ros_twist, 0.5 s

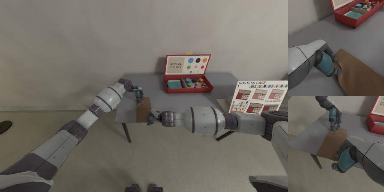R 494 -37 23, -11 39 -91, 99 0 -12, 13, tips 21 35 153, 23 81 155, 9 54 93. L 721 30 25, -31 -24 -92, -90 39 20, 13, tips 21 -34 153, 23 -81 155, 9 -54 93. Base. Head 0 48. Camera 126 0 733, 67 0 -74, 0 -100 0

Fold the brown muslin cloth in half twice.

right_twist: {linear: {x: -0.008, y: 0.008, z: -0.001}, angular: {x: 0.00, y: 0.00, z: 0.00}}
right_gripper: {position: 0.013}
right_thumb: {thumb_x: 0.000, thumb_y: 0.000, thumb_z: 0.000}
right_index: {index_x: -0.002, index_y: 0.001, index_z: 0.002}
right_middle: {middle_x: 0.000, middle_y: 0.000, middle_z: 0.000}
left_twist: {linear: {x: -0.004, y: -0.007, z: 0.000}, angular: {x: 0.00, y: 0.00, z: -0.02}}
left_gripper: {position: 0.015}
left_thumb: {thumb_x: 0.000, thumb_y: 0.000, thumb_z: 0.000}
left_index: {index_x: 0.000, index_y: 0.000, index_z: 0.000}
left_middle: {middle_x: 0.000, middle_y: 0.000, middle_z: 0.000}
cmd_vel: {linear: {x: 0.000, y: 0.000}, angular: {z: 0.000}}
head: {pan: 0.00, tilt: 0.00}
